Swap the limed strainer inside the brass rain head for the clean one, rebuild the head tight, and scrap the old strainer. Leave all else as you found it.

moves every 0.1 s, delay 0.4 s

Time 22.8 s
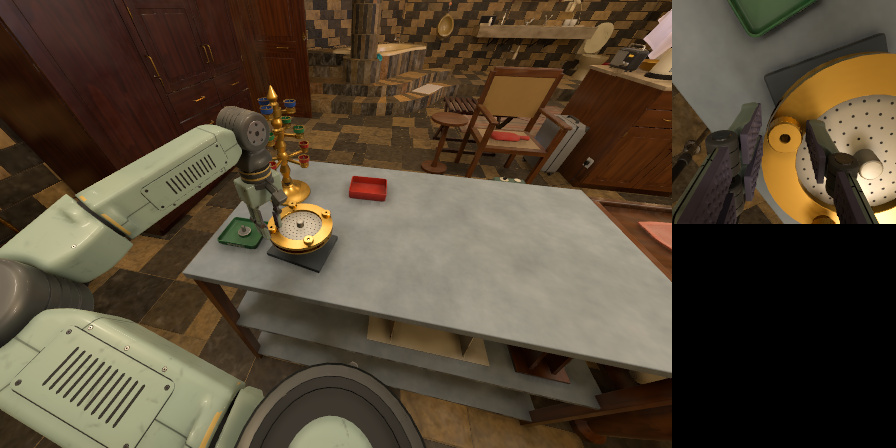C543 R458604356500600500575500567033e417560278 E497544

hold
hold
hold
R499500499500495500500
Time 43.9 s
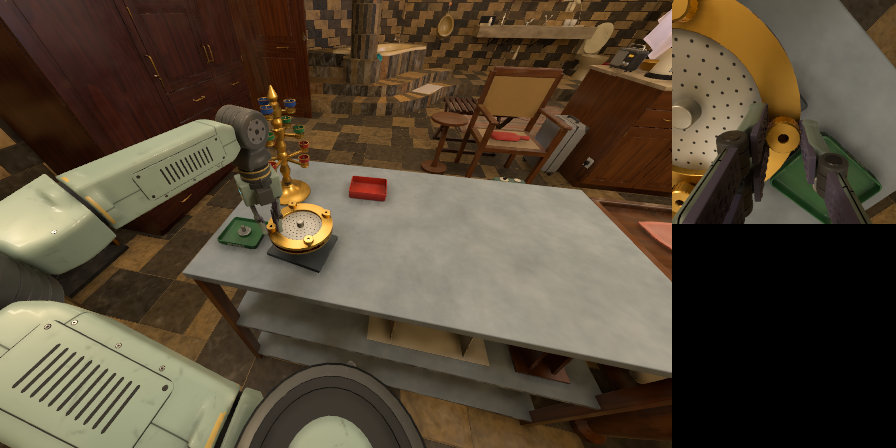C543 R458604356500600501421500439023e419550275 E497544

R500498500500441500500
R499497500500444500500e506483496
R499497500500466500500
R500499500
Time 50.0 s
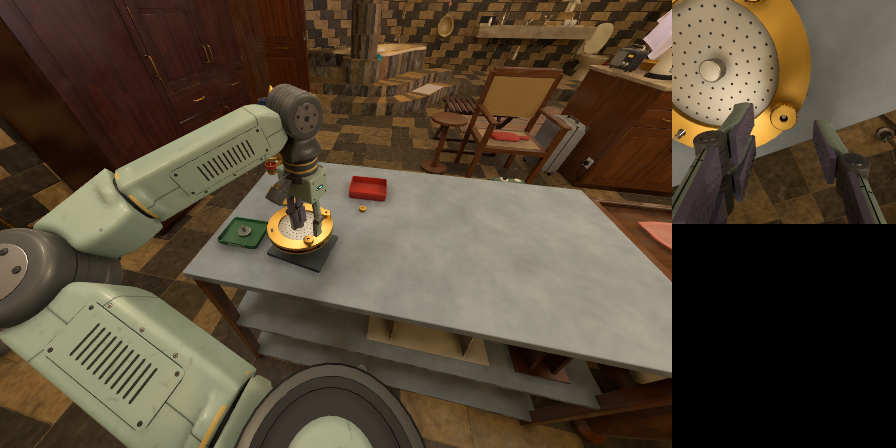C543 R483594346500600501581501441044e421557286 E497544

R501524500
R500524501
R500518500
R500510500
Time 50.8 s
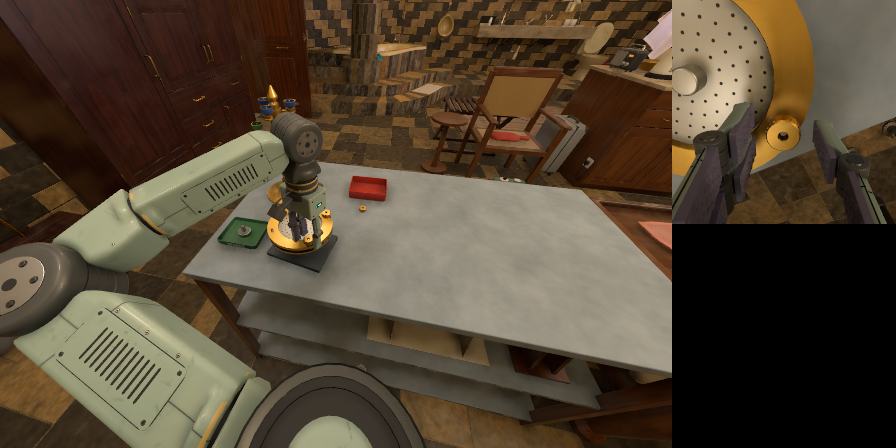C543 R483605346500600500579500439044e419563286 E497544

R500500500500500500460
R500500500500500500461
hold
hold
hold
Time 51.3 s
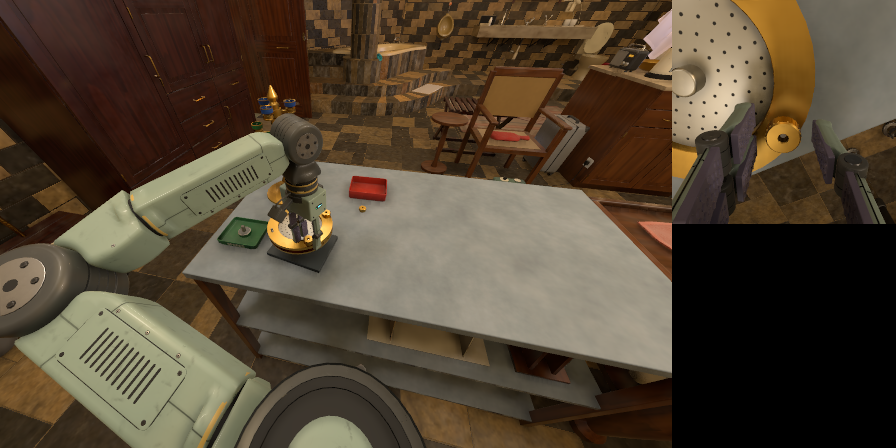C543 R483605346500600500579500439039e419563286 E497544

hold
hold
hold
hold
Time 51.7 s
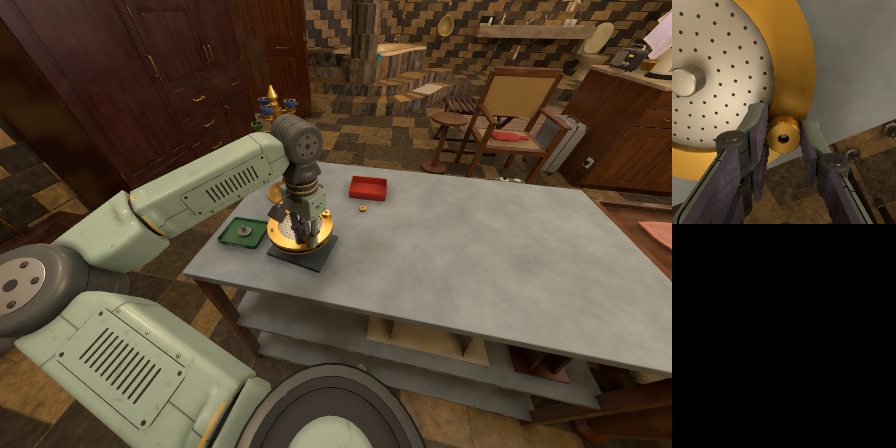C543 R483605346500600500579500439023e419563286 E497544

hold
R500500500500475500500
R500500500500450500500
R500500500500441500500e503476491
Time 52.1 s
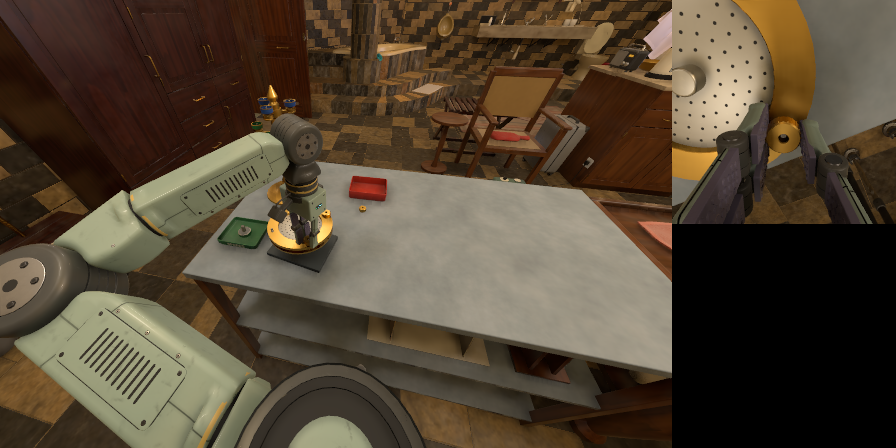C543 R483605346500600500579500439022e419563286 E497544

R500500500500441500500
R500500500500441500500
R500500500500441500500e503486494
R500500500500440500500e502492497
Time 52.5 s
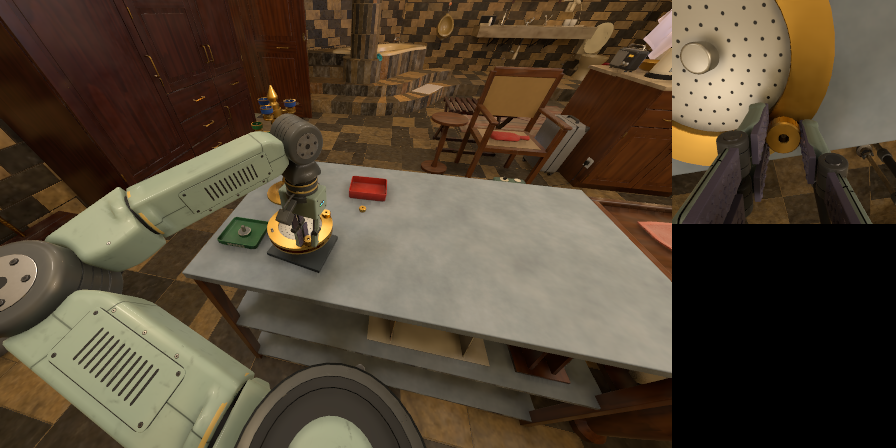C543 R483605346500600500596500471022e419560285 E497544

R500500500500441500500e500497498
R500500499500441500500e500497498
R500500499500442500500e499502500
R500500499500442500500e500500499
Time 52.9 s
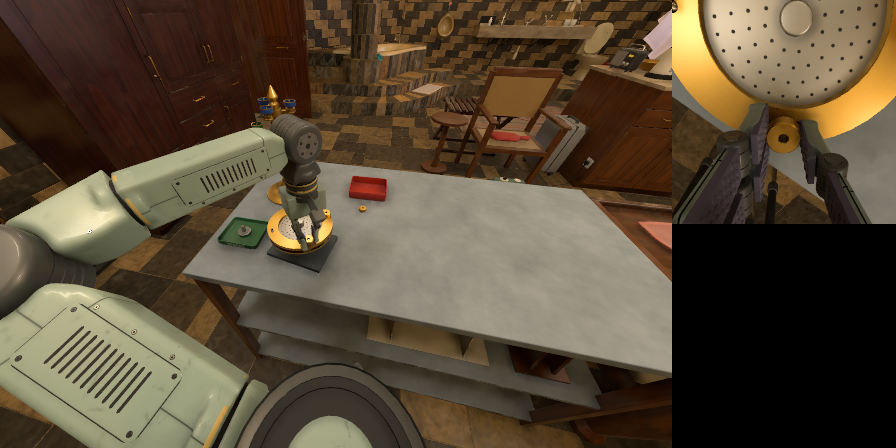C543 R483605346500600500582500557022e421551281 E497544

R500500499500441500500e500502500
R500500499500441500500e499503500
R500500499500441500500e500500500
R500500499500441500500e499502500
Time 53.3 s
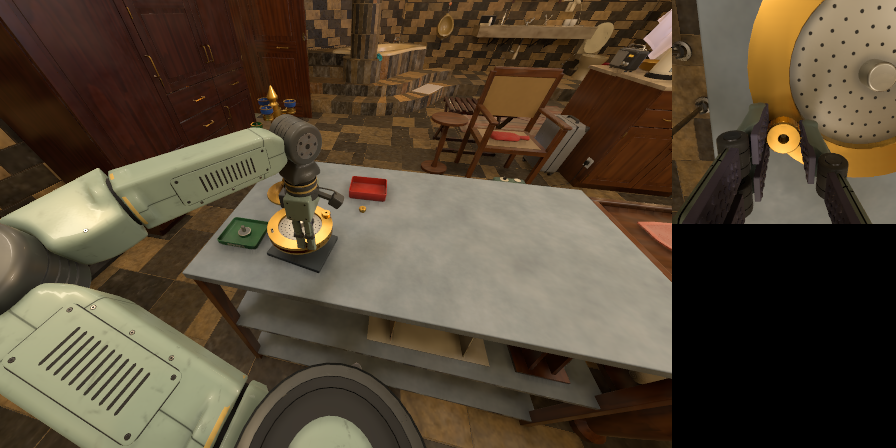C543 R483605346501600500507500600022e421550281 E497544

R500500499500440500500e501498500
R501501499500441500500e501499501
R501501499500440500500e501498500
R501501499500442500500e500503502
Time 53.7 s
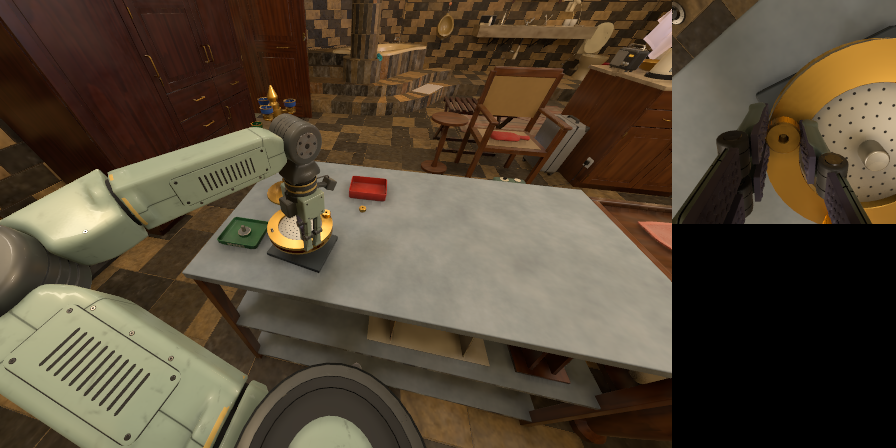C543 R483605346500600500427500568022e421550281 E497544

R501501499500441500500e501501502
R501501500500441500500e501500502
R501501500500442500500e500503503
R501501500500441500500e501500501
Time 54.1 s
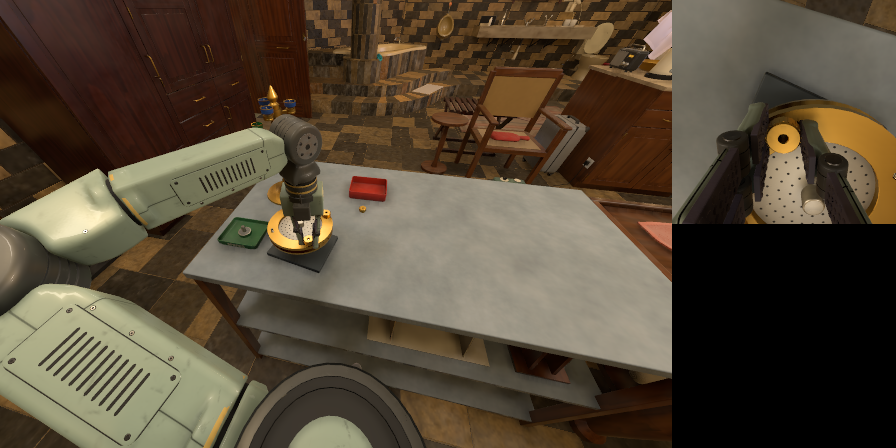C543 R483605346500600501401500484022e421550280 E497544

R501501500500442500500e502494499
R501501500500440500500e501496499
R500501500500444500500
R500501500500466500500e503492498
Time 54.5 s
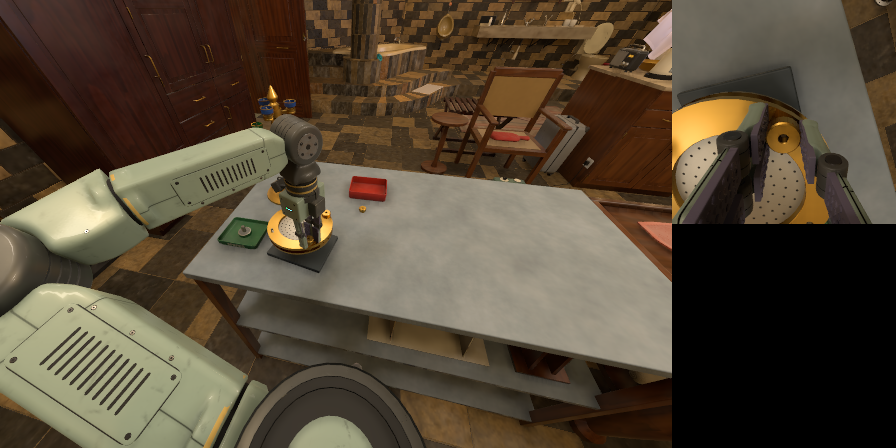C543 R483605346500600500451500413022e421551281 E497544

hold
hold
hold
R500501500500500500510
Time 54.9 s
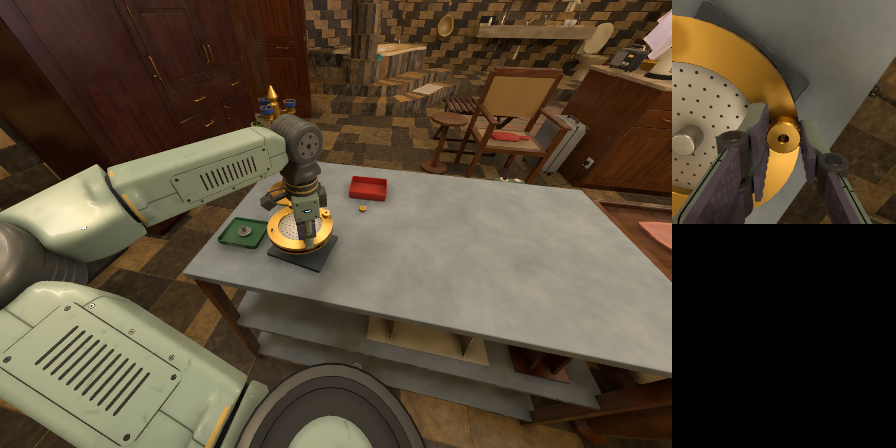C543 R483605346500600500536500407022e422547280 E497544

hold
hold
hold
R500499500500514500500
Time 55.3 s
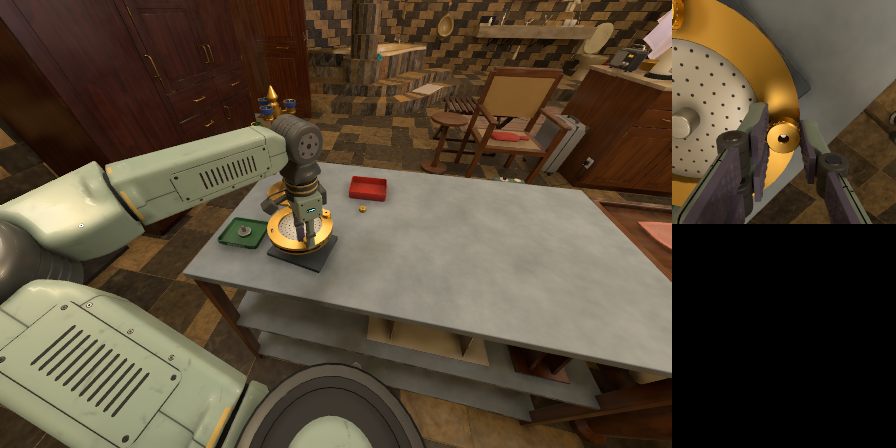C543 R483605346500600500545500411022e422547280 E497544

R500499500500538500500
R500500500500554500500
R500500500500559500500e495526510
R501500500500558500500
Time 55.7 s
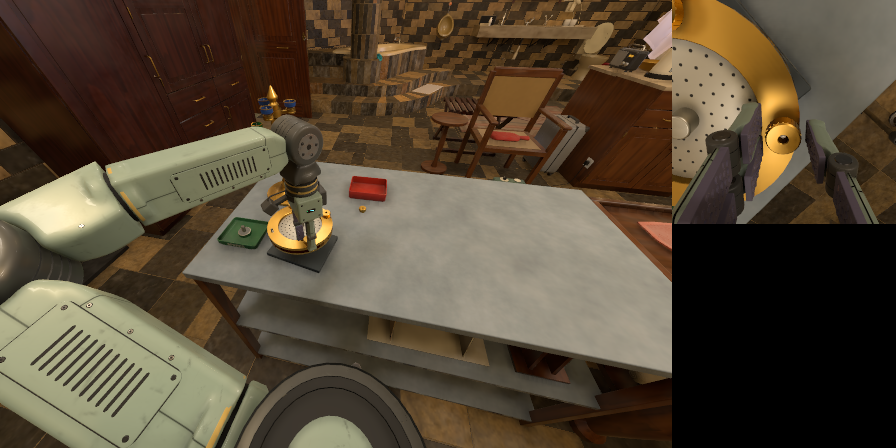C543 R483605346500600500545500411033e422547280 E497544

R500500500500559500500e499515507
R500500500500558501500e500503502
R500500500500560501500e500501501
R500500500500560500500e500500500
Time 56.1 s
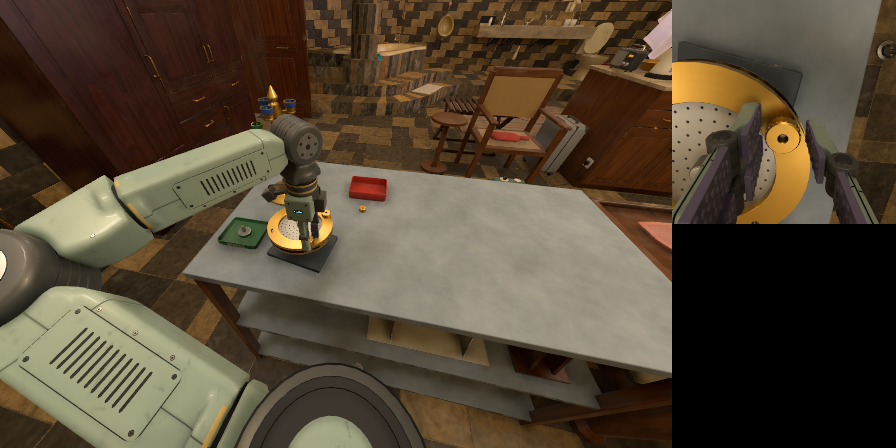C543 R483605346500600500476500403033e420555283 E497544

R500500500500559500500e500500499
R500500500500559500500e500499499
R500500500500560500500e500500500
R500500500500560500500e500500500
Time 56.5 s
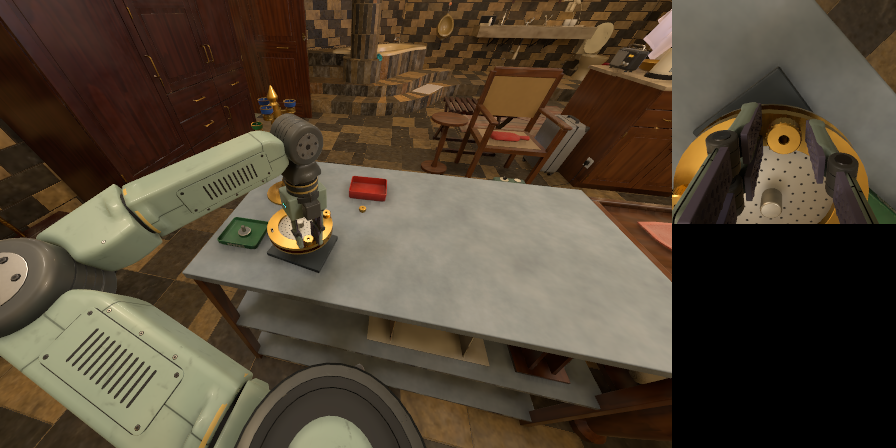C543 R483605346499600501409500458033e419559284 E497544

R500500500500559500500e500501500
R500500500500560500500e500500500
R500500500500559500500e500500500
R500500500500559500500e501498500
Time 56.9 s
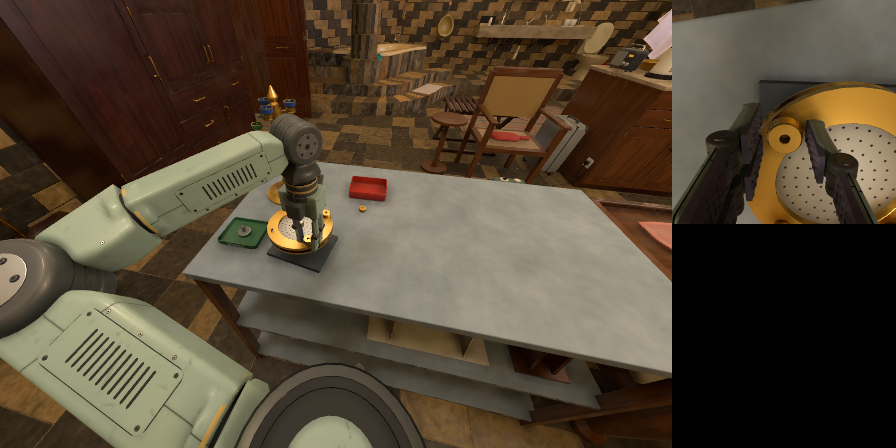C543 R483605346500600501411500545033e419559284 E497544

R500500500499559500500e500501501
R500500500500559500500e500500500
R500500500500559500500e501499501
R500500500500559500500e501499501
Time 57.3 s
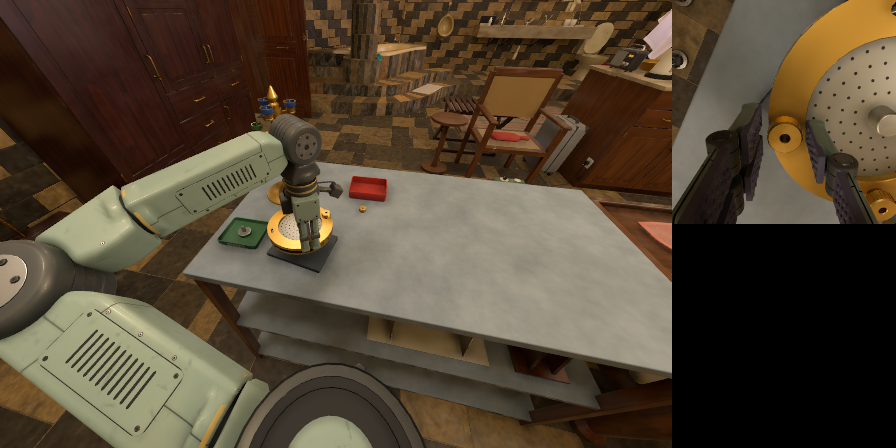C543 R483605346500600501480499598033e419560284 E497544

R500500500500558500500e500501501
R500500500500547500467e502493499
R500500500500523500500
hold
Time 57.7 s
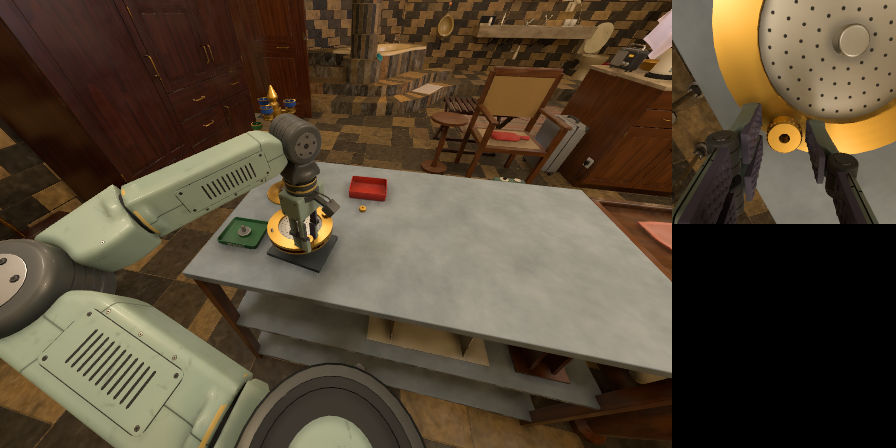C543 R483605346500600500564500577033e419559284 E497544

hold
hold
hold
hold
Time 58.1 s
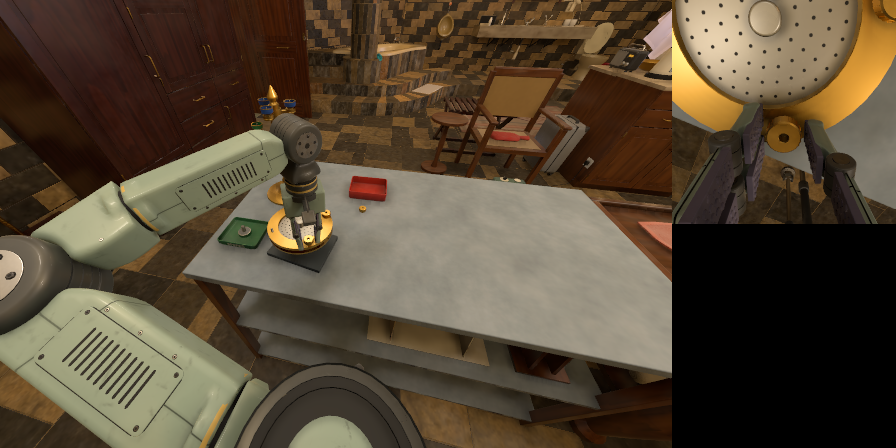C543 R483605346500600500597500524027e419558284 E497544

hold
R500500500500486500500
R500500500500463500500
R500500500500447500500
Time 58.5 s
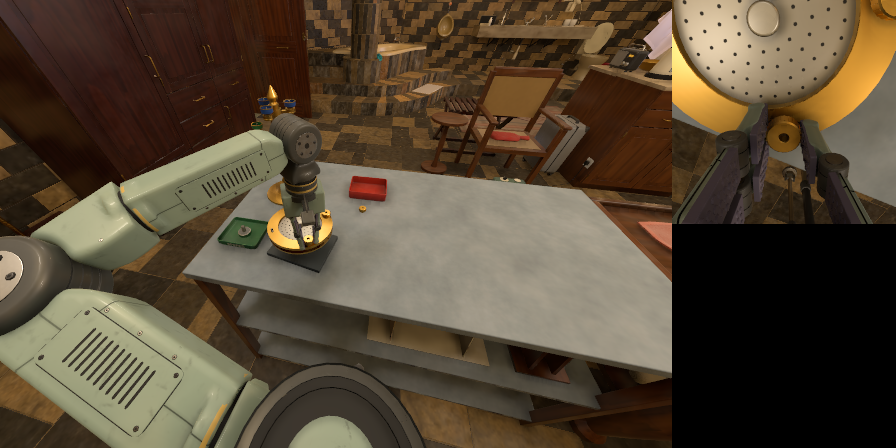C543 R483605346500600500597500524023e419558284 E497544

R500500500500442500500
R500500500500441500500e502490496
R500501500500440500500e499502500
R500501500500442500500e500500500
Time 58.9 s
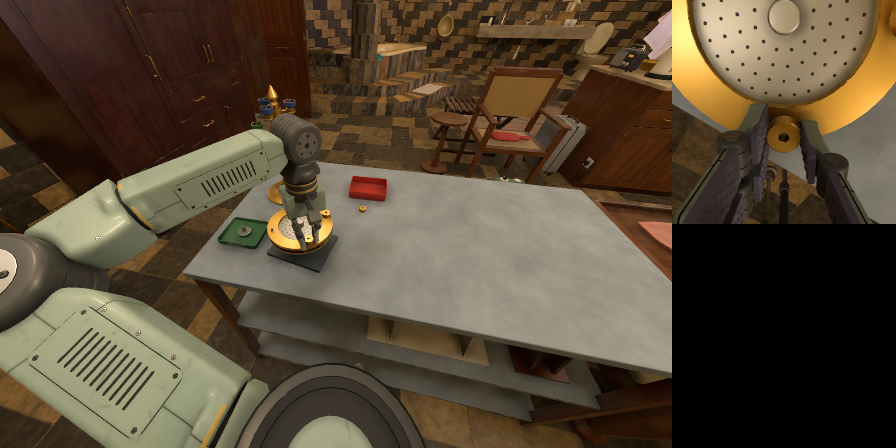C543 R483605346501600500588500548023e420555283 E497544

R500501500500440500500e499502500
R500501499500440500500e501497498
R500501499500441500500e500500499
R500501499500442500500e500500500
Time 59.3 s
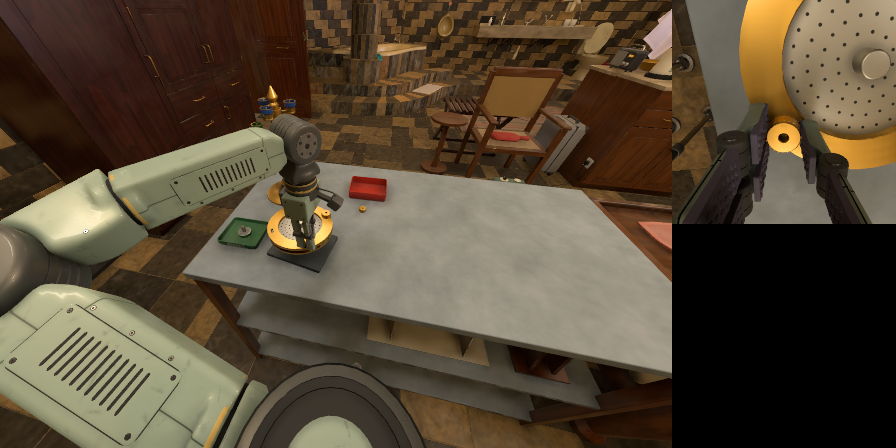C543 R483605346501600500518500598023e421551281 E497544

R500501499500442500500e500501501
R500501499500440500500e500502501
R500501499500441500500e500500500
R500501499500440500500e500503502
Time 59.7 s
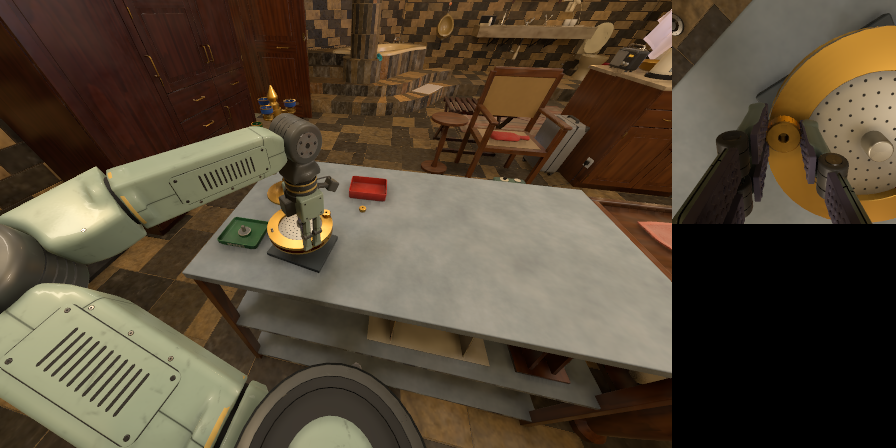C543 R483604346500600501434500575023e421550281 E497544

R501501499500441500500e501500501
R501501499500441500500e500502502
R501501499500442500500e501497500
R501501499500441500500e501499501
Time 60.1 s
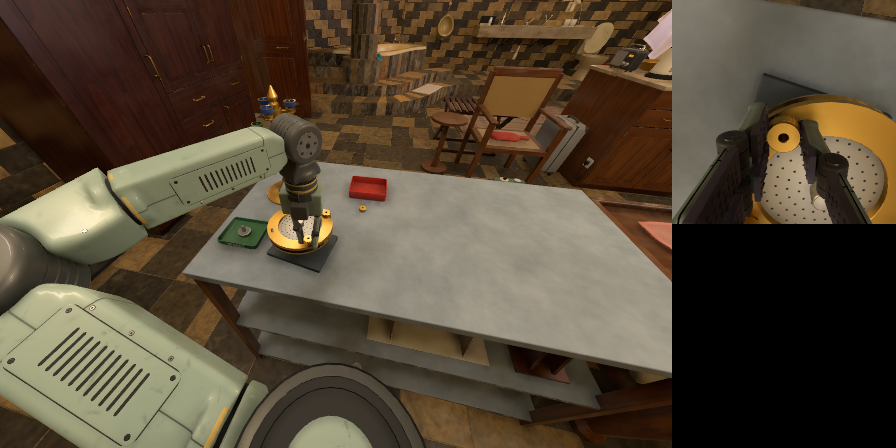C543 R483604346500600501400500495023e421550281 E497544

R501501499500441500500e500501501
R501501500500442499500e500501501
R501501500500441499500
R501501500500453500500e504487496
